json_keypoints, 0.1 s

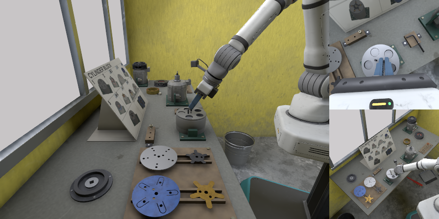R 515 292 102, 50 1 -87, 4 -100 1, 4. Base. Camera 321 922 369, 42 -81 -40, -89 -45 -1
{"arm": {"points": [455.0, 290.5, 205.9, 514.6, 304.1, 101.9, 515.4, 279.8, 102.1]}, "base": [0.0, 0.0, 0.000]}

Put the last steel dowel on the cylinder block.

{"arm": {"points": [455.8, 291.3, 198.7, 515.1, 302.9, 94.5, 515.8, 282.9, 94.6]}, "base": [0.1, 0.0, 0.000]}
